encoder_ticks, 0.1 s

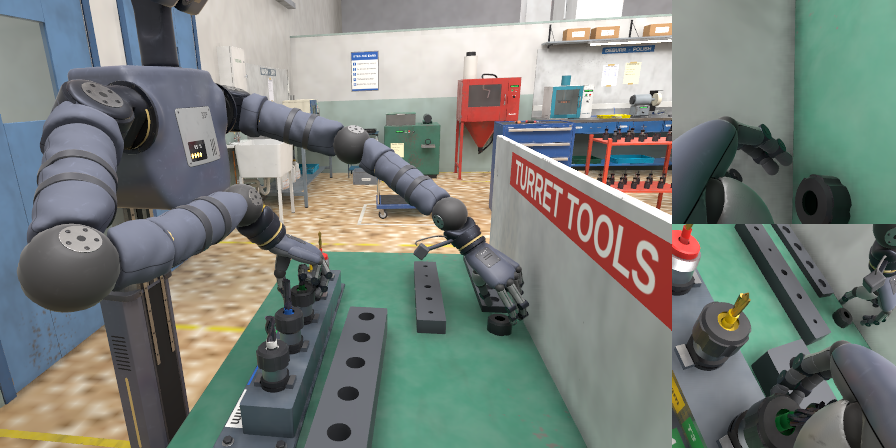R joints 51 51 -84 137 27 -65 51, 359 -81 120, 0 0 -100, 77 64 0, 43, tips 17 16 124, 25 73 126, 6 74 125, -10 42 56, -22 41 51. L joints 74 8 -108 41 77 -24 -9, 741 62 52, 29 23 -93, -64 77 -1, 62, tips 15 -8 125, 24 -85 125, 6 -86 125, -10 -40 66, -21 -39 60. Torso joints 812. Base. Camera 646 -811 494, -27 92 -29, 96 27 -4
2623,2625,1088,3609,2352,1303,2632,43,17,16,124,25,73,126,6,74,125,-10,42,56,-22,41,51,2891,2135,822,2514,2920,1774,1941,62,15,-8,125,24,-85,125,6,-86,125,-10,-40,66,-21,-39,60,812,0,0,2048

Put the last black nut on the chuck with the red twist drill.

2625,2626,1088,3607,2356,1307,2627,28,17,37,120,23,63,124,5,63,122,-10,42,56,-21,41,52,2890,2132,825,2506,2927,1773,1930,62,15,-9,125,24,-85,125,6,-85,126,-10,-40,67,-21,-38,59,812,0,0,2048
